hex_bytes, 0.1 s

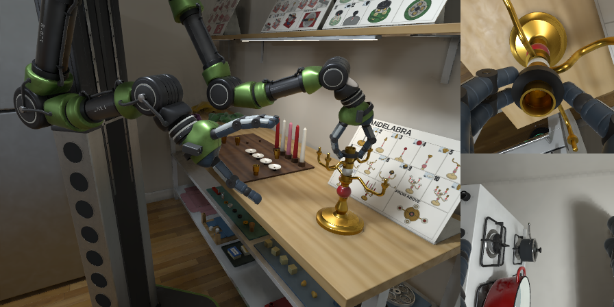R 53 193 470, 90 14 -42, 13 -99 -6, 126, tips 0 -75 146, 12 74 147, -12 74 147. L 348 300 793, -1 100 0, 99 1 -14, 40, tips 0 30 145, 12 -26 146, -12 -27 146. Base. Camera 535, 0 36 93, 100 0 0

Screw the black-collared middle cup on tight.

800800800800800800000800800800800800800800800800800800800800800800CDA800800800800800800800800800800800800
